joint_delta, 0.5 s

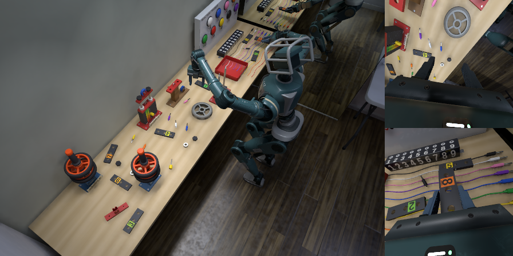R joints 58 98 -87 63 -7 39 -86, 415 -713 72, 84 7 -54, 8 -100 0, 44. L joints 139 41 -117 76 118 -110 138, 468 308 347, -2 9 -100, -95 -31 -1, 66. Torso joints 287. Base. Camera -172 1306 1521, 33 -48 -81, -84 -55 -1

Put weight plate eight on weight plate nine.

R505582634688318540651490 L500501500501500501500500 B500500500
